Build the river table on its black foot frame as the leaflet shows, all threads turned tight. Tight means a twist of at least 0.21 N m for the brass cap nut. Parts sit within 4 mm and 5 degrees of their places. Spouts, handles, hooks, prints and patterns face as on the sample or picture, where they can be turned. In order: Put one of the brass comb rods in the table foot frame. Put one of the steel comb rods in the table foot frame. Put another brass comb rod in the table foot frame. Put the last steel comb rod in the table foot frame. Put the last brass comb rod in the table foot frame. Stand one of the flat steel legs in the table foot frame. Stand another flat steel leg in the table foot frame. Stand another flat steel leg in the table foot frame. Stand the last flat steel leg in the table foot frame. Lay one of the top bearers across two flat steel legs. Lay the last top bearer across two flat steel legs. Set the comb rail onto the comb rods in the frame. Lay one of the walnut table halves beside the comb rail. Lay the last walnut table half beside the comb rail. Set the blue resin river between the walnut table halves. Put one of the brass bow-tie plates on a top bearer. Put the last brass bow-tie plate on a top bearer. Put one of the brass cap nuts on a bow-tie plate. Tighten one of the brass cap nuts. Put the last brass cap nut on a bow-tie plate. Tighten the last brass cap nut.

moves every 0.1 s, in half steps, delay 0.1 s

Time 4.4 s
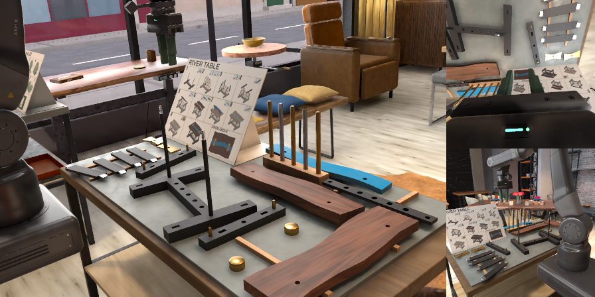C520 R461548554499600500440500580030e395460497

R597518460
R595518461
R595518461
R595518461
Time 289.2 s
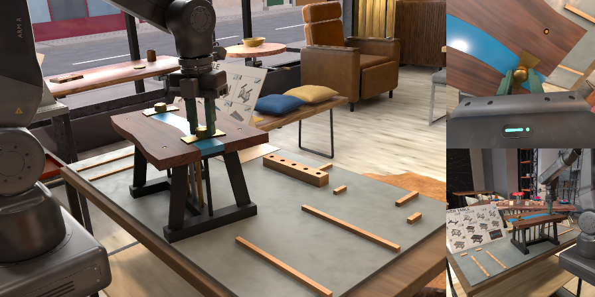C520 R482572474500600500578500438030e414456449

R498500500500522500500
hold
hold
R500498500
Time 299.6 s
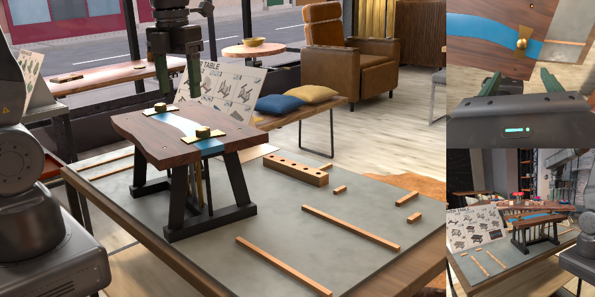C520 R473549468500600500574500432080e395454436

hold
hold
hold
hold
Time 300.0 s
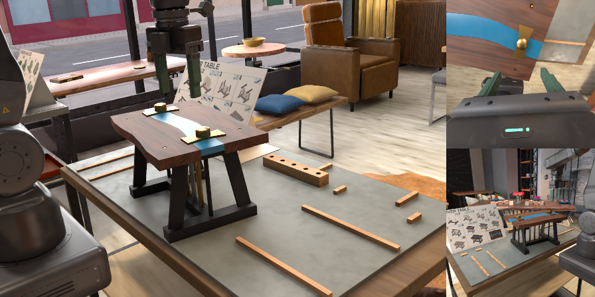C520 R473549468500600500574500432080e395454436

done
